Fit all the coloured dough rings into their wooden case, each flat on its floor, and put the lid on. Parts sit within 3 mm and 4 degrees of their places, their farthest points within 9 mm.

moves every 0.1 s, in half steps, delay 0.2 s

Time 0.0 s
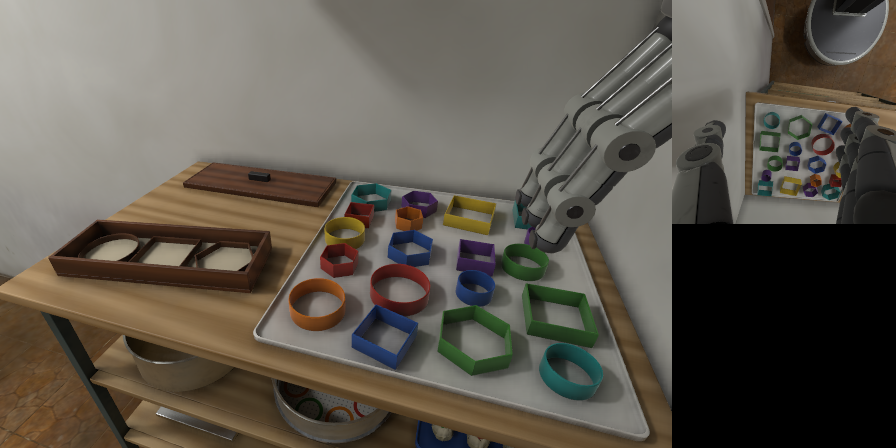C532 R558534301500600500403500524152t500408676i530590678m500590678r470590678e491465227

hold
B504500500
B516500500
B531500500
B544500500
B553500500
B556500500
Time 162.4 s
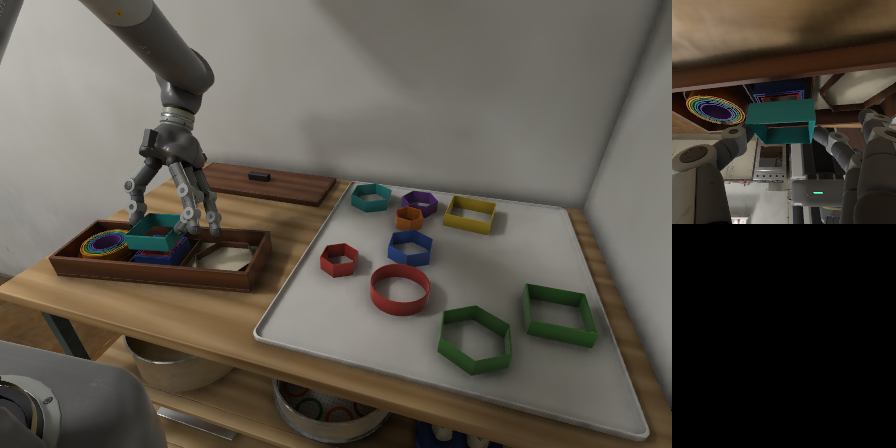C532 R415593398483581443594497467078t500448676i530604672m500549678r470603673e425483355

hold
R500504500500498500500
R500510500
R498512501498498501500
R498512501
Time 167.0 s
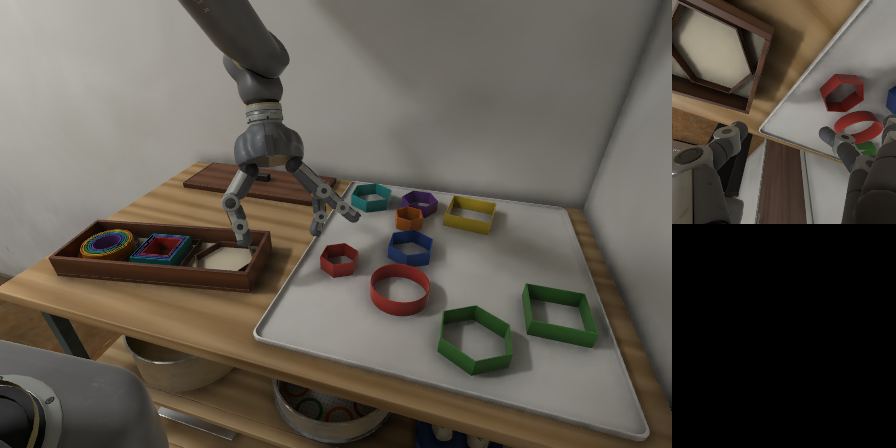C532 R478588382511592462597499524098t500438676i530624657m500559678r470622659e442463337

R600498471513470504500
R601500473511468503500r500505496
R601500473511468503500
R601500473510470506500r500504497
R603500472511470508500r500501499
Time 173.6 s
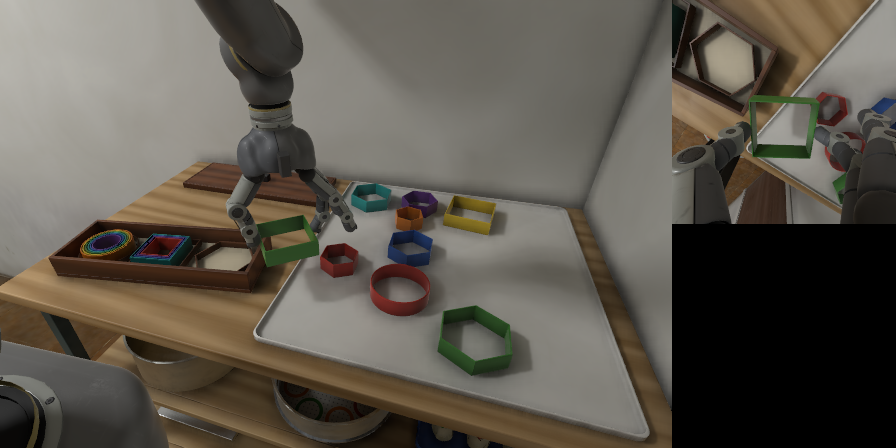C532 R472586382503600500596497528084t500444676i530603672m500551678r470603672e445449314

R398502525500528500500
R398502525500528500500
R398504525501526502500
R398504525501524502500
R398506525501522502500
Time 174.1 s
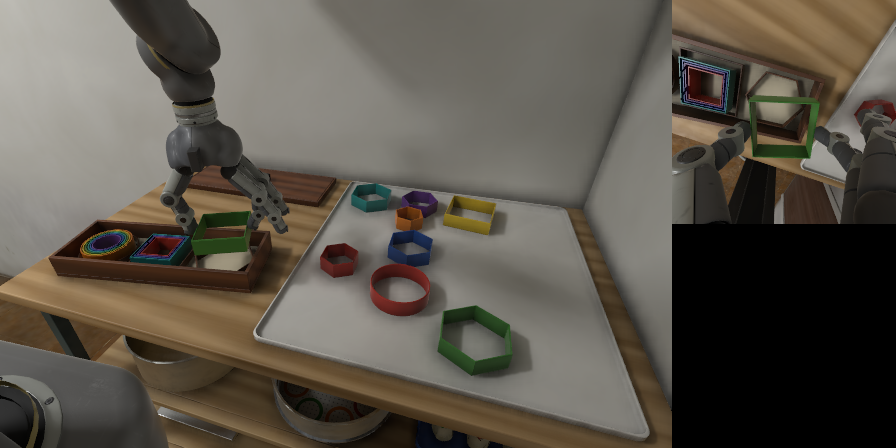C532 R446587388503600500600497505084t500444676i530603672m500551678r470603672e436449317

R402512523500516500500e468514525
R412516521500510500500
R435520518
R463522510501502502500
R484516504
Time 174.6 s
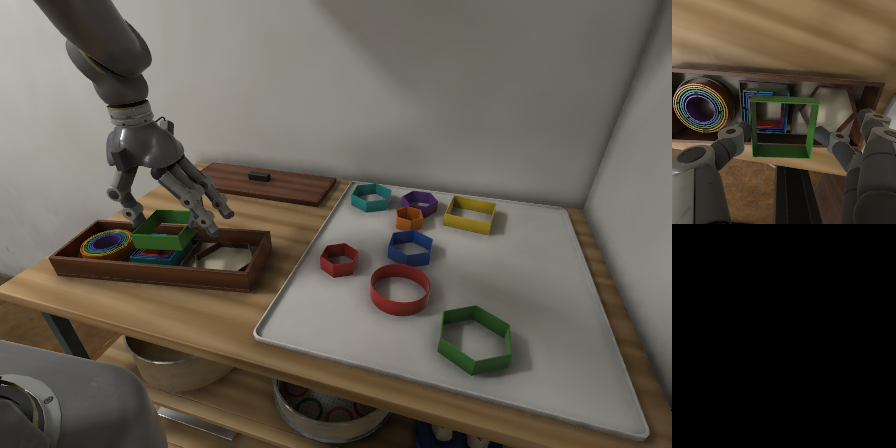C532 R418590395503600499599497486084t500444676i530603672m500551678r470603672e425454324

hold
R500500500
hold
hold
R502504499
R504510498
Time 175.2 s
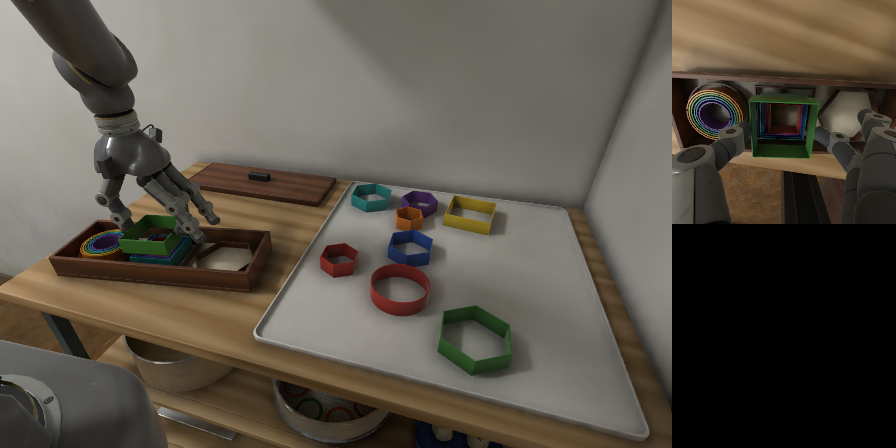C532 R414593396502600499599497486084t500444676i530603672m500551678r470603672e424455326

R502514499
R502516499
R500518500
R500520500
R500524500
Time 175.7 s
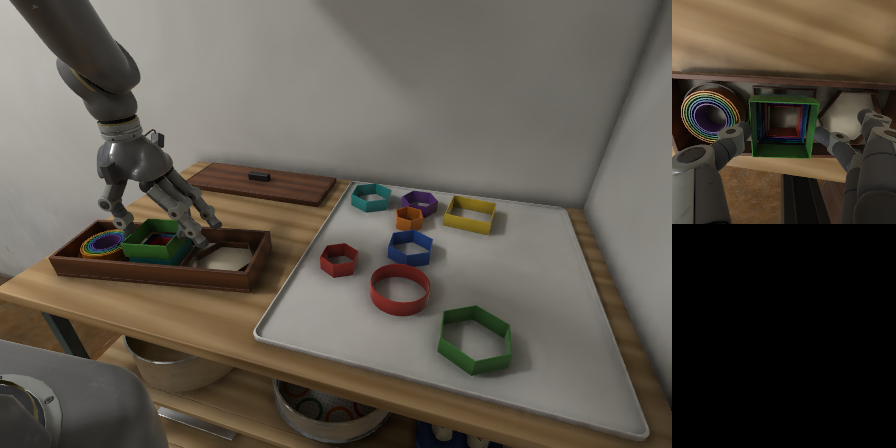C532 R414596395502600500599498486084t500444676i530603672m500551678r470603672e424456327

R502526499
R502524499
R500520500
R500510500
hold
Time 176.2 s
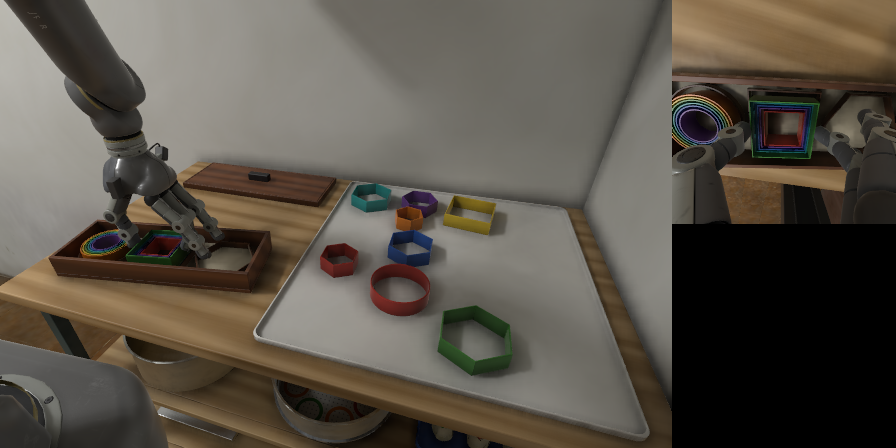C532 R415602395502600499599498486084t500444676i530603672m500551678r470603672e423459331

hold
Rt500502500m500497500
Rt500501500m500500501
Rt500498500m500502500
Rt500497500m500502500
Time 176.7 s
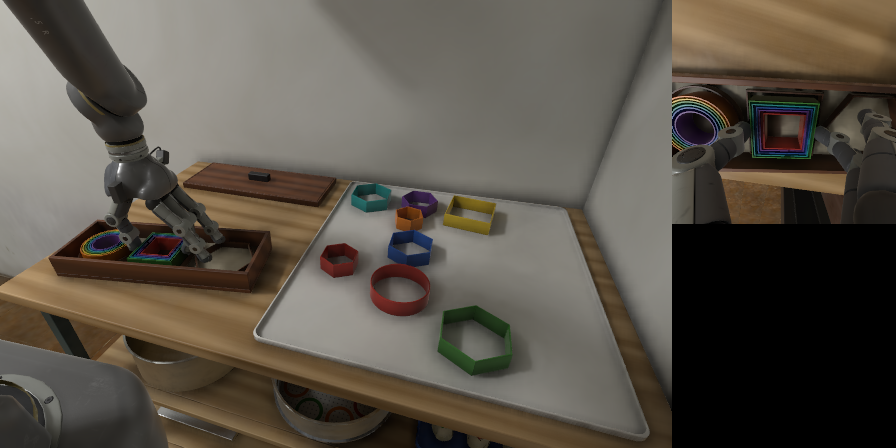C532 R414604396502600500599498486085t500444676i530603672m500552678r470603672e423460332

Rt500496500m500503499
Rm500502500
hold
Ri500503498m500502500r500503499
R500492500
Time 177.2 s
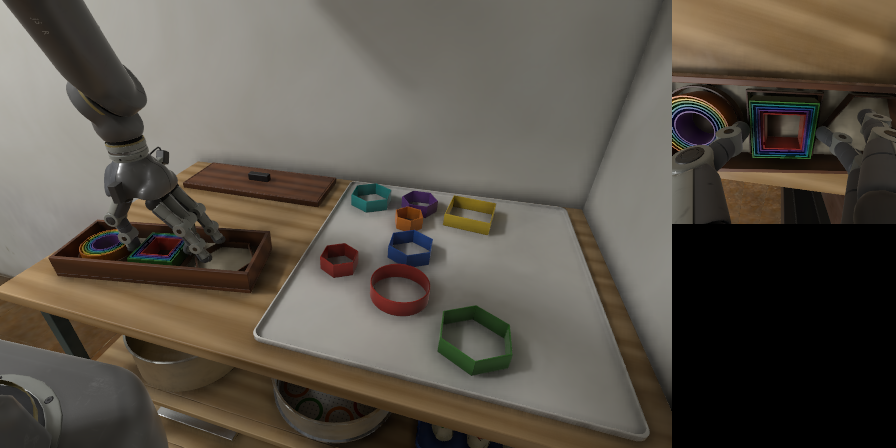C532 R415604395502600500599498486092t500440676i530603672m500555678r470603672e423460332

R500480500i500504498r500503498
R508462503t500493500i500510494m500508500r500509494
R525444505t500494500i500513491r500514491
R552444509500502500500i500514490r500513491
R582460514500504500500i500511491r500511492
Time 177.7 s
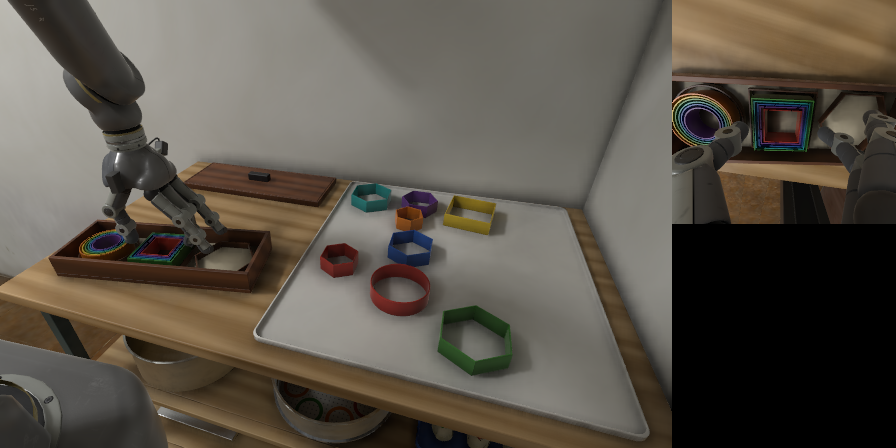C532 R416598396502600500599498486099t500438676i530610668m500559678r470609668e423458329

R600476520502504499500i500507494r500505495
R608486523504504500500i500503497r500505496
R608490521504504500500r500505496
R607492519506504499500i500503497r500503497
R608496521505506497500r500504496
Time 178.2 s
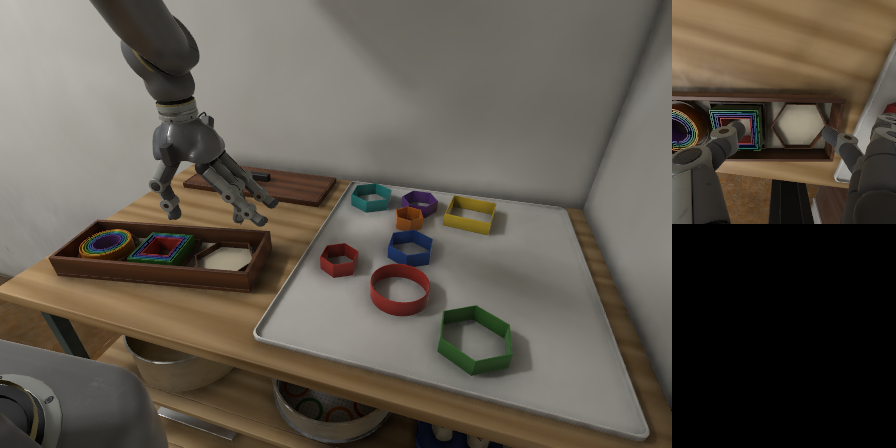C532 R440589401502600502598498483106t500435676i530620661m500564678r470620661e432454326

R608498521505506497500
R608498521506506499500i500503497
R608498521506504499500i500503497
R609500520505504497500i500503497
R608500521505506497500i500503497
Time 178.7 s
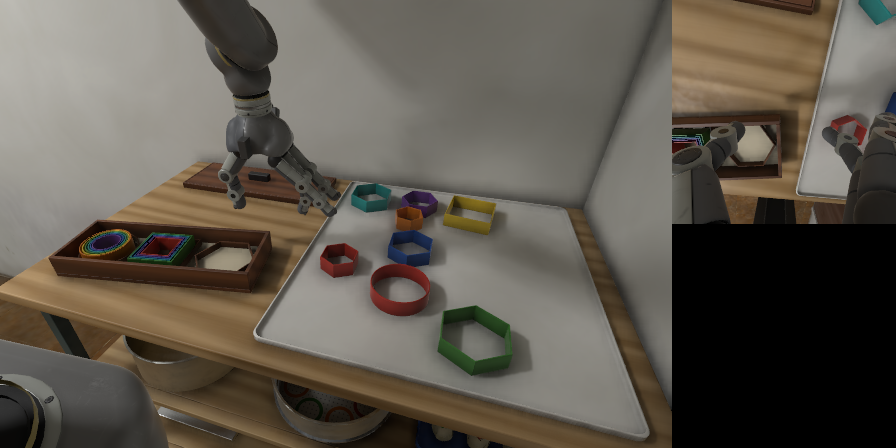C532 R470588407503600507597498478106t500435676i530618662m500564678r470625657e443456328

R608500521505506497500i500503497e551520512
R608500519507506496500i500504496
R608502519508506498500
R608502521506504499500i500506495
R608502521505504497500
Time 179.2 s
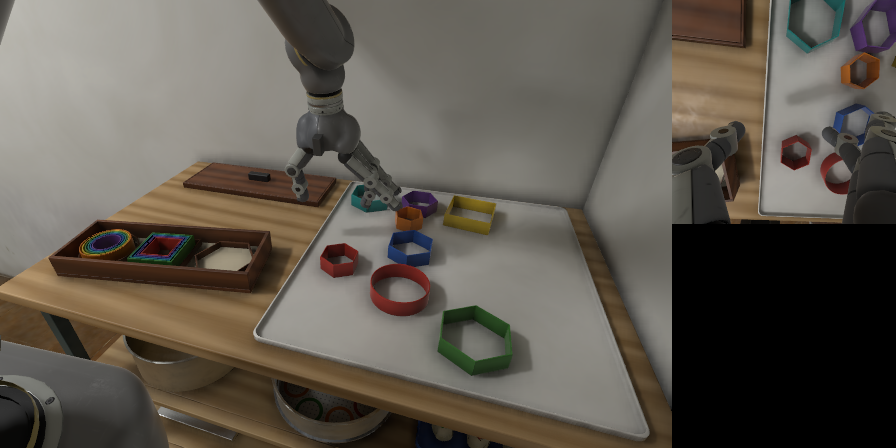C532 R500588412506599512596498473106t500435676i530615665m500564678r470625657e457462333

R608502521507506496500
R608502521507506496500i500505496
R608504521505504497500i500505496
R607506519505504497500i500505496
R607508519507506496500i500505496
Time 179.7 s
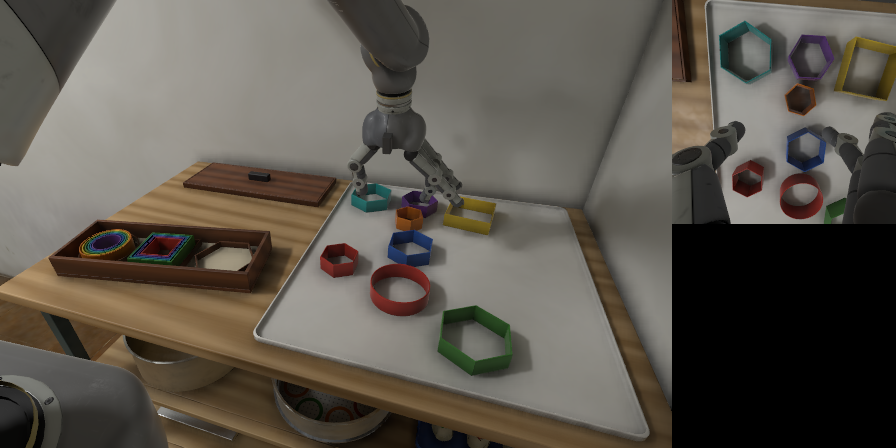C532 R533589419508598516595498468106t500434676i530620661m500564678r470625657e474475339

R608508521507506496500
R606512522505504497500
R600518520505504497500i500502498
R592526518
R570530514
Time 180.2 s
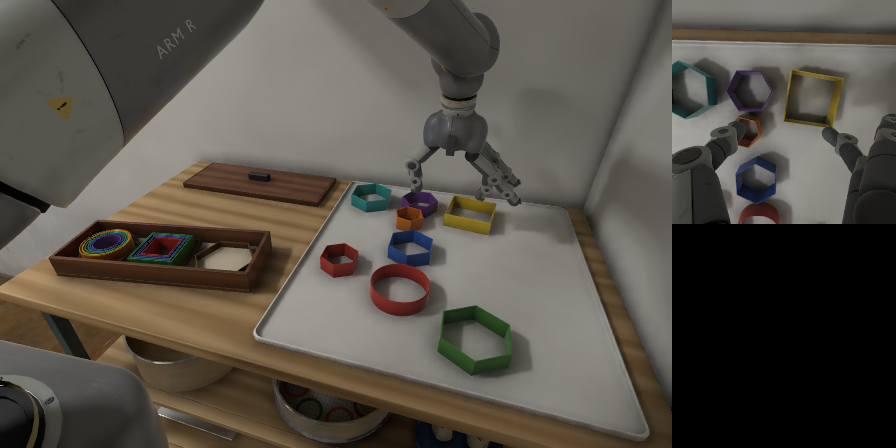C532 R562592425510597520593497464106t500434676i530623659m500564678r470625657e490494343

R539530509
R512520505
R501508502
hold
hold
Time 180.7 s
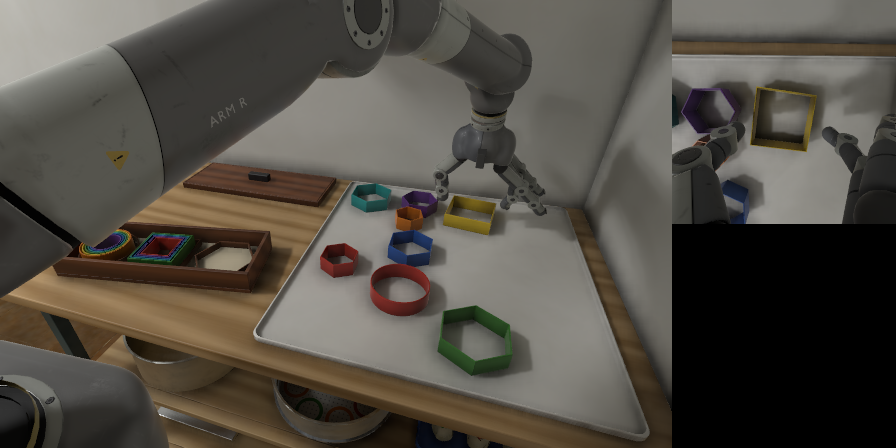C532 R572598427511597521593497464106t500434676i530623659m500564678r470625657e497507345

hold
hold
R500506500t500501500i500502498m500499500
R500516500t500504500i500500499m500494500r500497503
R500524500500498500500t500500499i500502498m500499500r500500501
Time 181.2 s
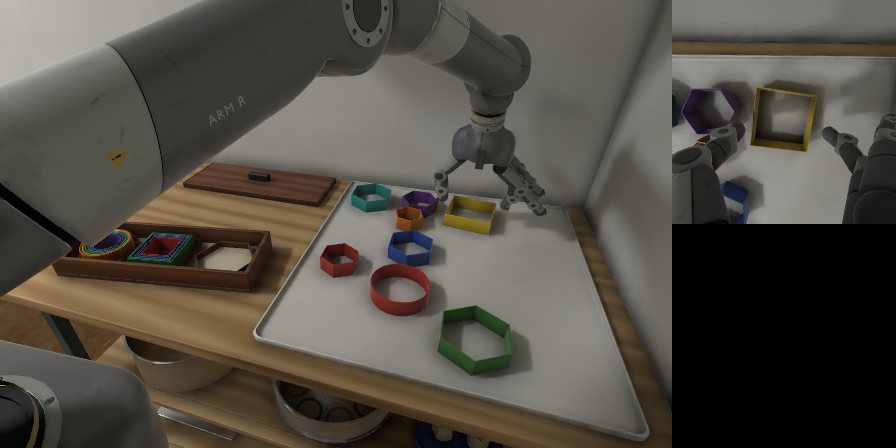C532 R573598427511597521593497464106t500435676i530623659m500564678r470625657e497507345

R500526500t500501500i500504496
R500524500t500499500i500503497r500501499
R500518500i500505496
R502510499
Rr500503497
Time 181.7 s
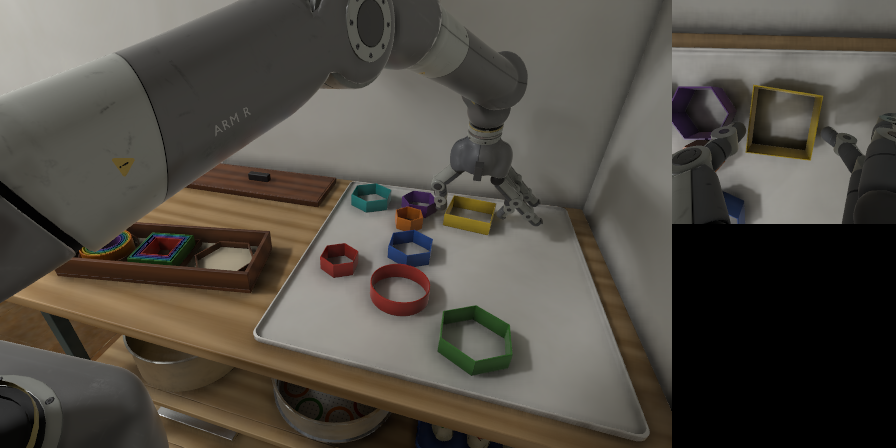C532 R572605427511597521593497465103t500435676i530621661m500562678r470623658e498510345

Rr500503497
Rt500505500i500502498m500496500r500502498
Rm500495500
hold
Rt500503500m500495500r500503497
Rm500495500
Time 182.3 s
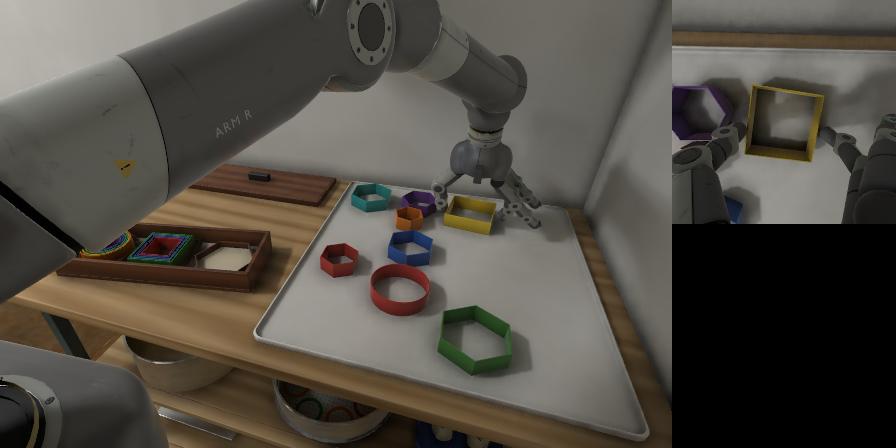C532 R573605427511597521593497465097t500439676i530622659m500559678r470622660e498510345

Rt500499500m500499500
Rt500501500i500502498m500496500r500502498
Rt500503500i500498502m500494500r500499501
R500498500i500495504r500496503
R500488500t500506500i500494505m500493500r500495504
R498472501i500495504m500493500r500495504
R493454499i500497502r500494504
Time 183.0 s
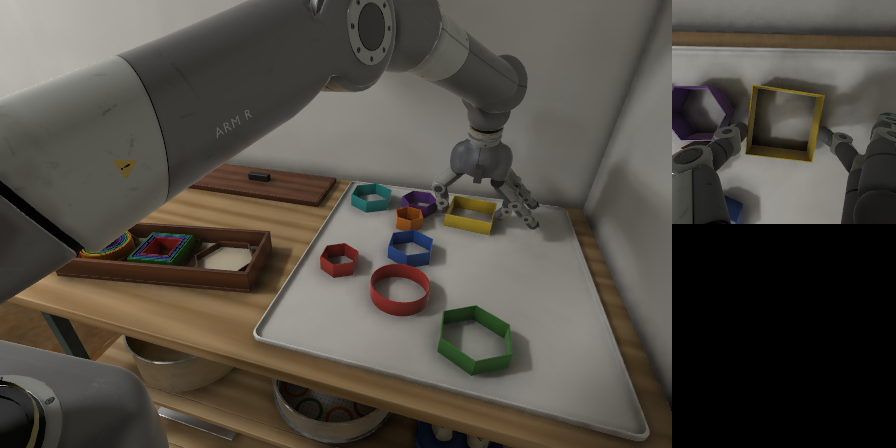C532 R573605427511597521593497465093t500439676i530616664m500556678r470617664e498510345

R483442497
R454444490r500497502
R424456483500498500500i500497502r500495503
R405468481500496500500i500495503r500495503
R401480479498494501500
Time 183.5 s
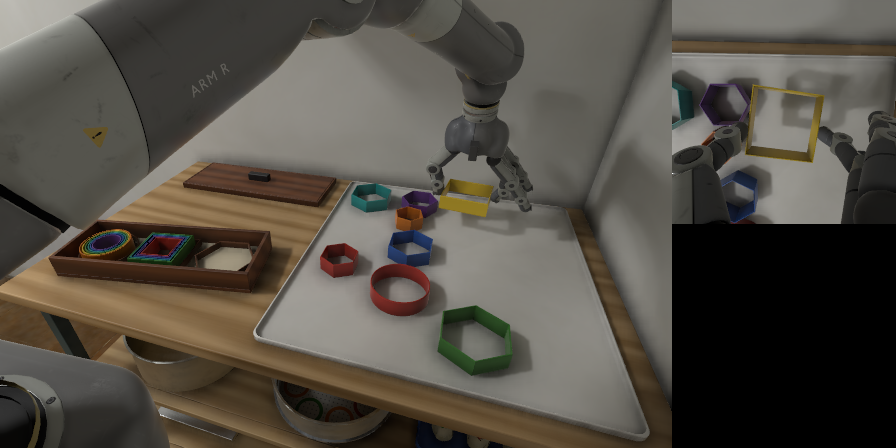C532 R563591425511597522594497465093t500440676i530613667m500556678r470611668e490493343

R399488478499492503500i500496502r500496502e452426473
R398490476499494503500i500496502r500496502e453432470
R398492476498494501500i500496502
R397496479498492501500i500496502
R397496479498492501500
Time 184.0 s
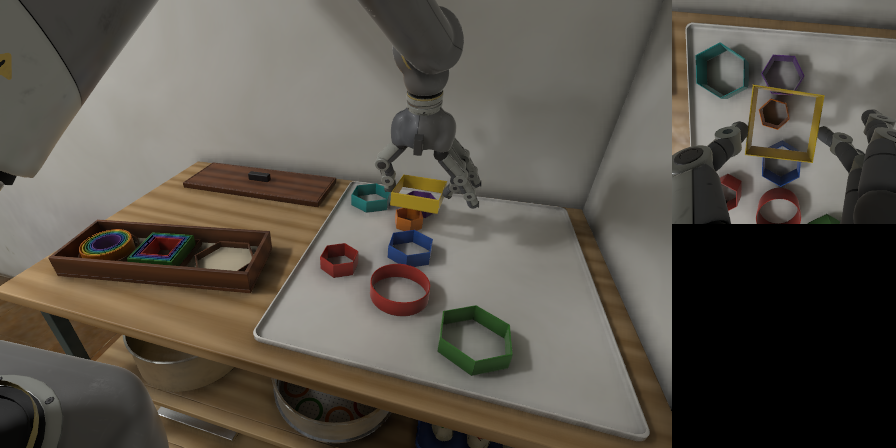C532 R538588419510597523595497470093t500440676i530606670m500556678r470604671e478475337

R399496478498494501500
R396496477498494501500
R396498477498492501500
R399498478499492503500
R399498478499494503500
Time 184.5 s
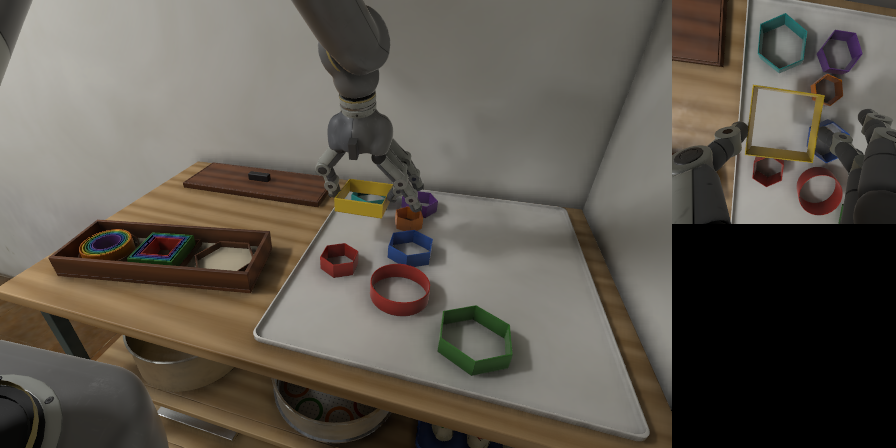C532 R509587413509597523597497476093t500440676i530603672m500556678r470603672e463462330

R399498478500494500500
R399498478500494500500
R399498478498492501500
R397500479498492501500
R397502479498494501500
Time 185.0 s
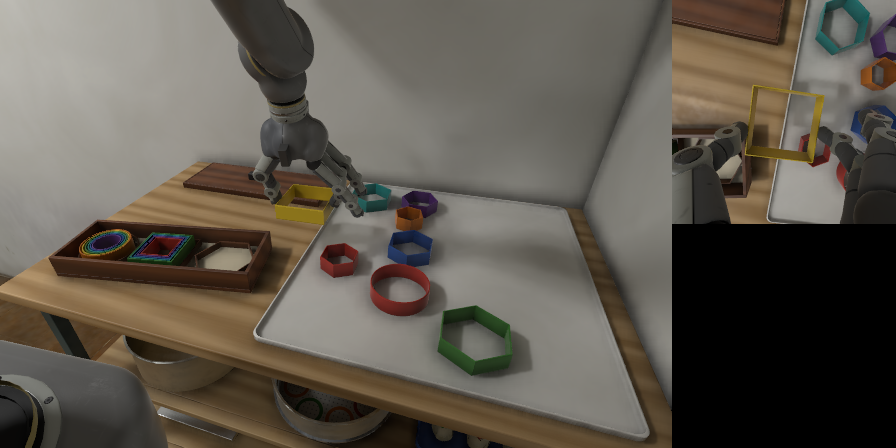C532 R481586407507597524598497482093t500440676i530603672m500556678r470603672e450454323

R397500479498494501500
R399500478500492500500
R398502476501492502500
R398504476499492503500
R399504478498494501500
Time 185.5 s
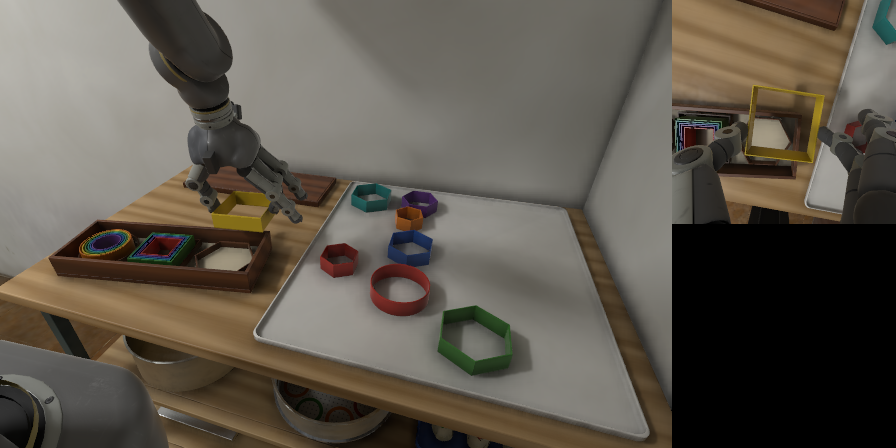C532 R453587401506597524599497489093t500440676i530603672m500556678r470603672e438449317

R398506480500494500500
R399508478500494500500
R409512479e471502497
R418518481499498503500
R444522488
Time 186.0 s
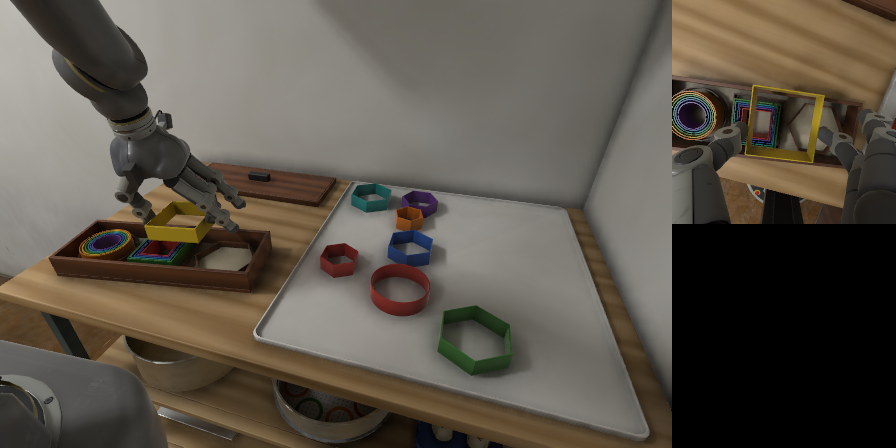C532 R425588395504597524600497495093t500440676i530603672m500556678r470603672e428448312

R472520494
R492514497
hold
hold
hold
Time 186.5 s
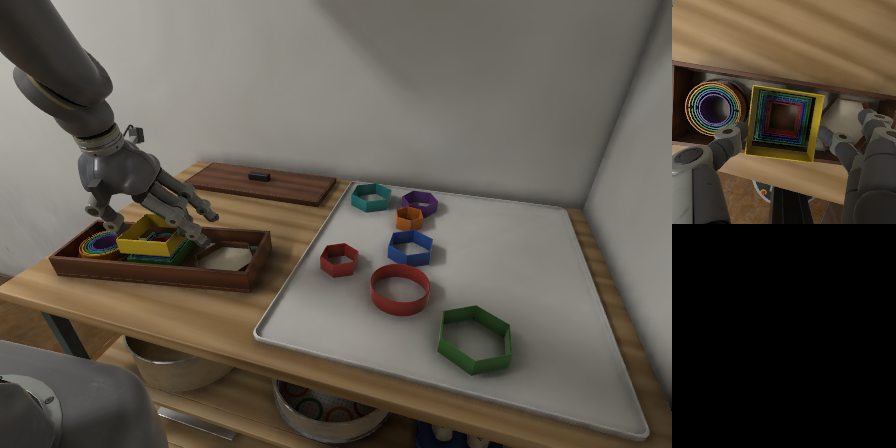C532 R414593392503597524600498495093t500440676i530603672m500556678r470603672e423449314

hold
R500504500502500499500
R498510501504500498500
R498516501
R500516500
R502518499
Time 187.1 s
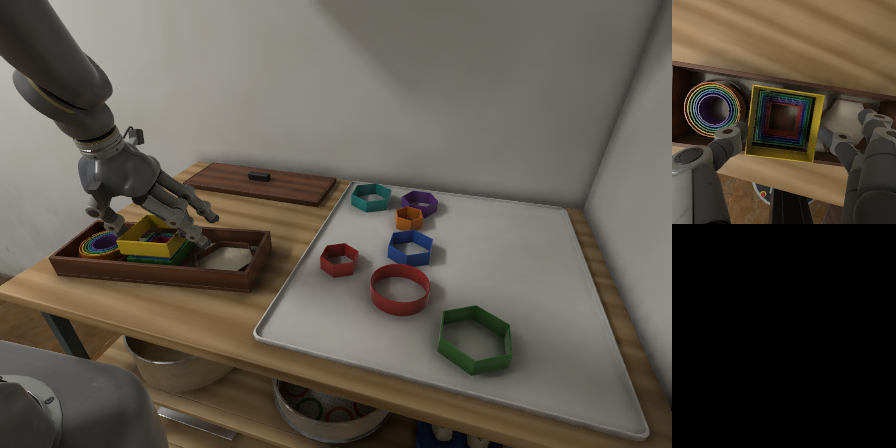C532 R414594393504597525600497495093t500440676i530603672m500556678r470603672e422450315

R500520500
R500524500
R500528500
R502526499
R502520499
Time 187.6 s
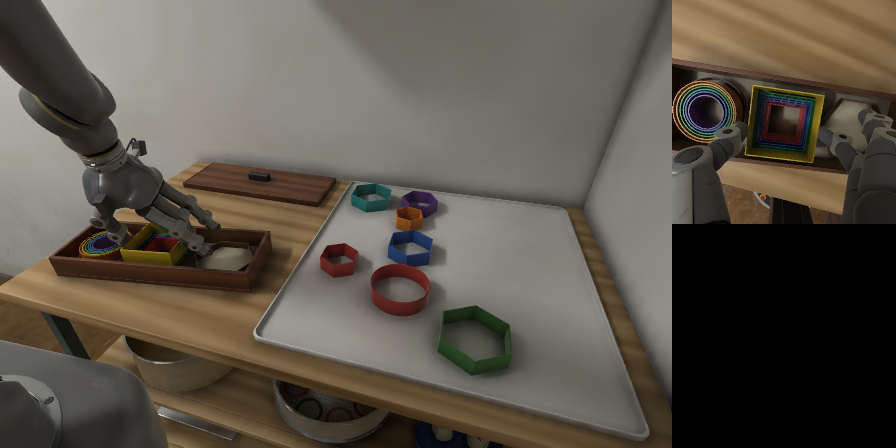C532 R414600393504597525600497495093t500440676i530603672m500556678r470603672e420452319

R500510500
hold
hold
Rt500503500m500494500
Rt500501500m500498500
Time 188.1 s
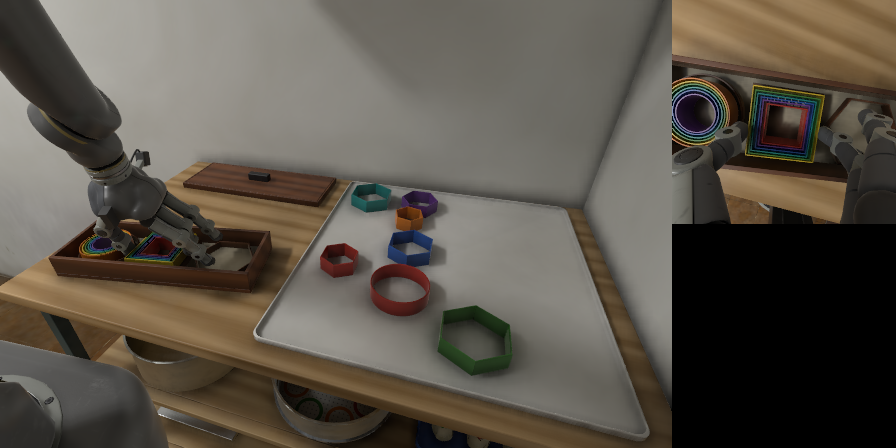C532 R414604393503597525600498495092t500440676i530603672m500556678r470603672e419454322

Rt500499500m500501500
Rt500497500m500502500
Rt500496500m500503500
hold
Rt500495500
hold
Rt500494500
Rt500493500
R498500501t500493500
R498490501t500492500
R500476500t500489499i500503499m500504500r500503499
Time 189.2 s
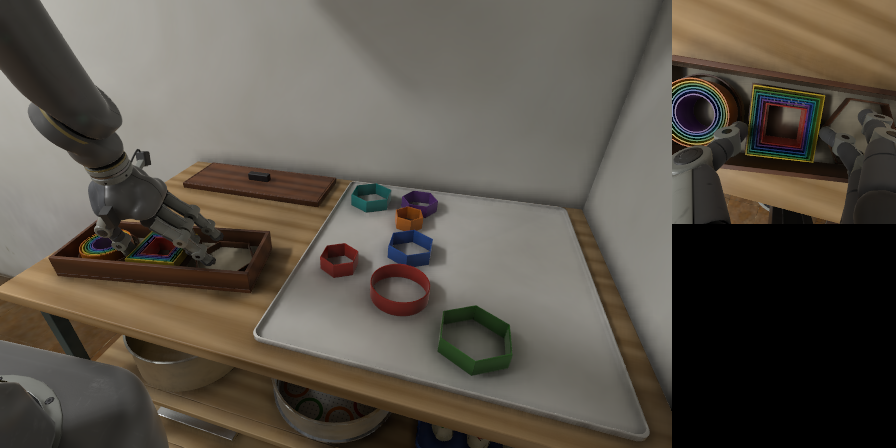C532 R415604393503597525600498495098t500439676i530603672m500560678r470603672e419454322

R508454498t500495500i500512493m500506500r500512493
R524442494t500499500i500515490r500515490
R554448488497496499500i500514490r500513491
R583462482496492500500t500502500i500511491r500510492
R598476481494488501500i500507494r500507494
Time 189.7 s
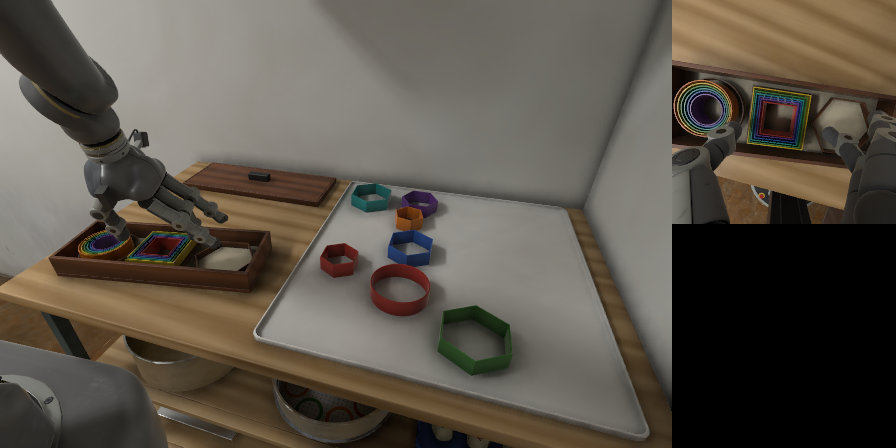C532 R420592391504597525600497497111t500431676i530616664m500565678r470617664e425448313

R602486479491488500500i500505496r500505496
R600492480491488500500r500503497
R601496482493486499500
R602496479493486499500r500501499
R602498479492488497500r500504496
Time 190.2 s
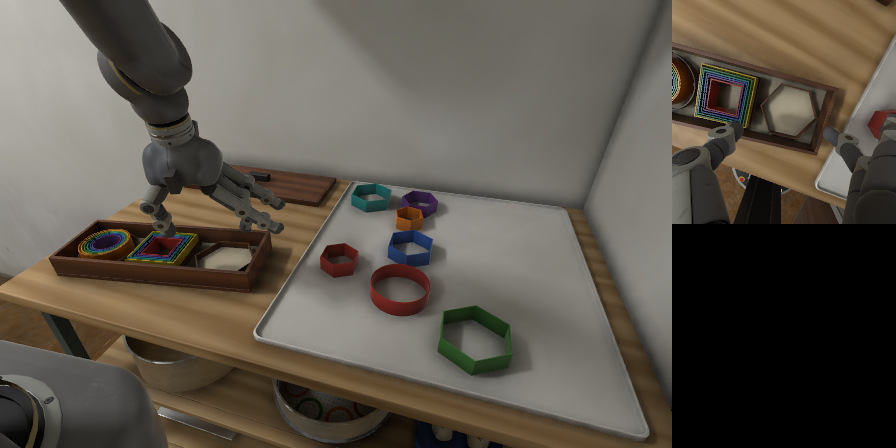C532 R445588386501598519600498507110t500432676i530625657m500565678r470623658e437446309

R602500479492488497500
R602500479492486497500r500504497
R602500479492486497500
R602502479492488497500r500502498
R602504479492488497500
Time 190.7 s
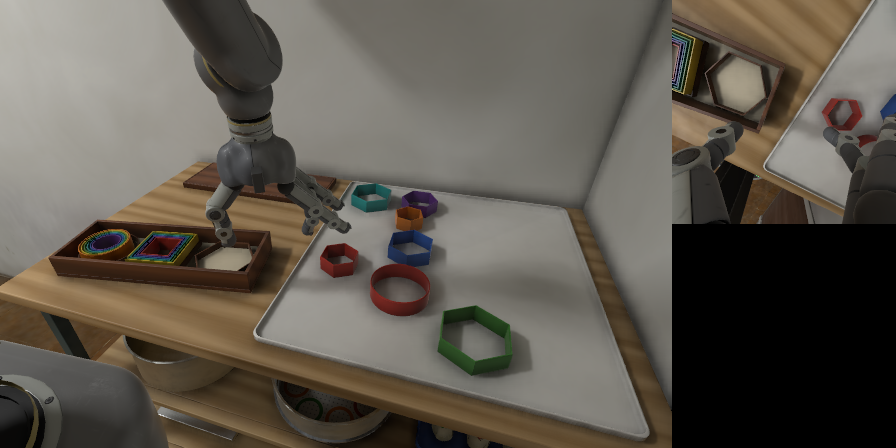C532 R473588380500599513598497520110t500432676i530625657m500565678r470624658e447447309

R602506479492488497500
R600506480492488497500
R600506480492488497500
R600510480494488496500
R599516478494488496500e551524512
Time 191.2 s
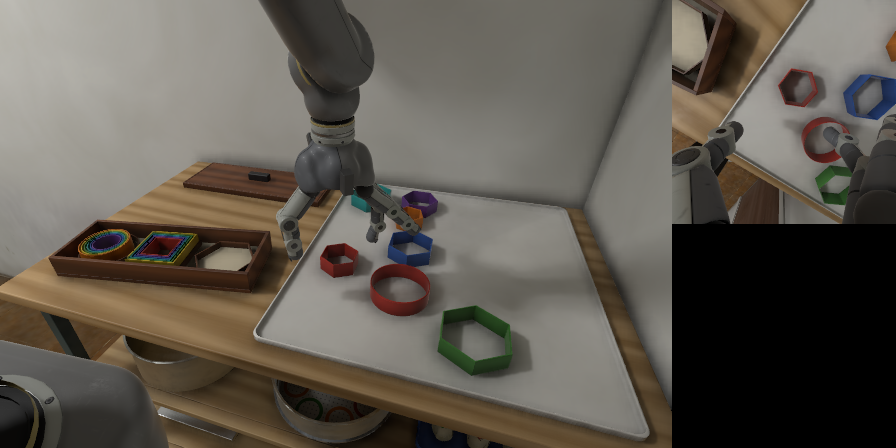C532 R501589375500600505595498532110t500432676i530625657m500565678r470625657e458450313

R587524480495492496500
R571530486498496496500
R541530492499498498500
R518526495
R504514498
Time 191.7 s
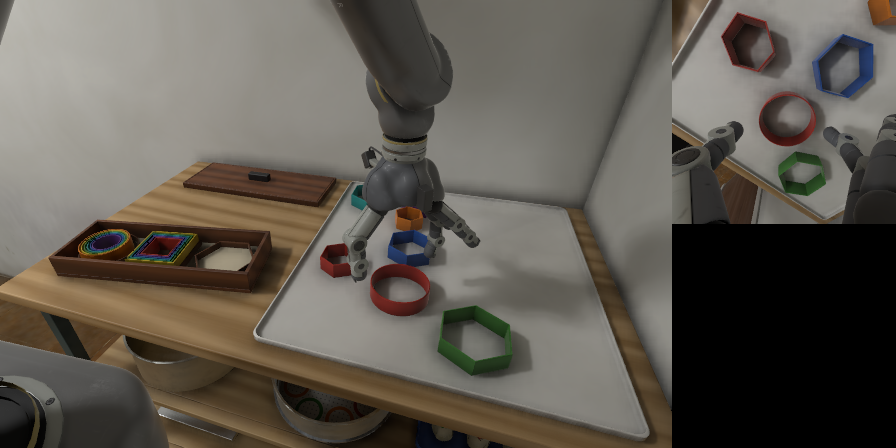C532 R524595370502600501592498540110t500432676i530625657m500565678r470625657e472457317

R500504500
hold
hold
R500506500t500502500m500497500r500499501
R500514500t500505501i500496503m500493501r500494505
R498524501t500502500i500499500m500497500r500499501
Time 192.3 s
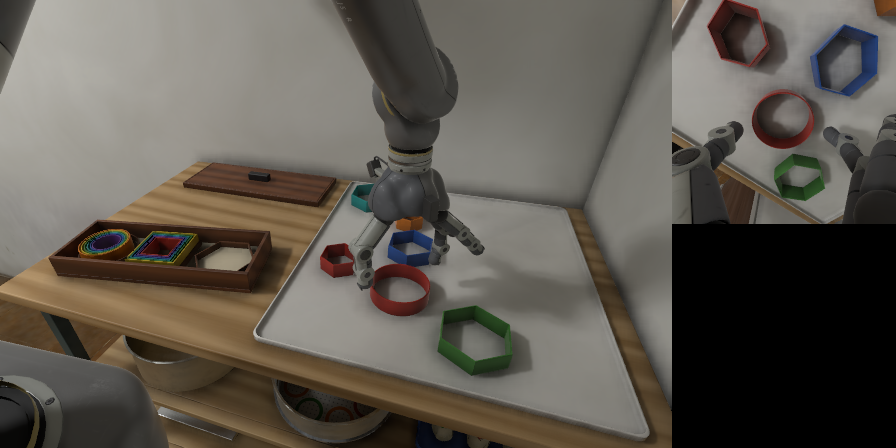C532 R525598369502600501592498540110t500432676i530625657m500565678r470625657e474459319

R497528499i500501499m500501500r500501499
R499524498t500499500
R500516500
R500510500
hold
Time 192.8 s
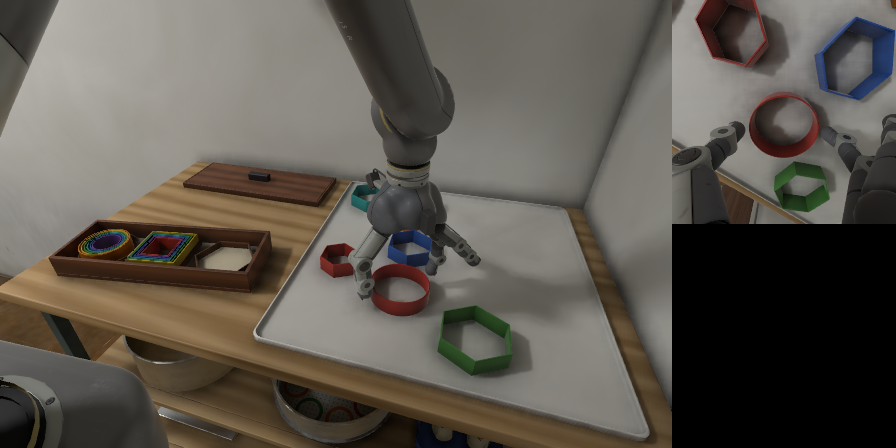C532 R525604369502600501592498540105t500434676i530624657m500563678r470624658e476462322

hold
Rt500506500m500497500
Rm500490500
Rt500506500
Rt500503500m500496500
Rt500499500i500499501r500499501
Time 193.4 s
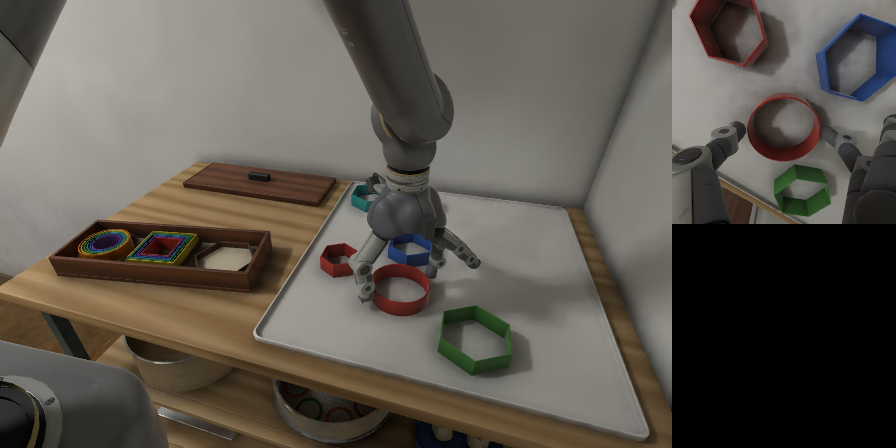C532 R525605369502600501592497540101t500437676i530625657m500561678r470625657e477463322

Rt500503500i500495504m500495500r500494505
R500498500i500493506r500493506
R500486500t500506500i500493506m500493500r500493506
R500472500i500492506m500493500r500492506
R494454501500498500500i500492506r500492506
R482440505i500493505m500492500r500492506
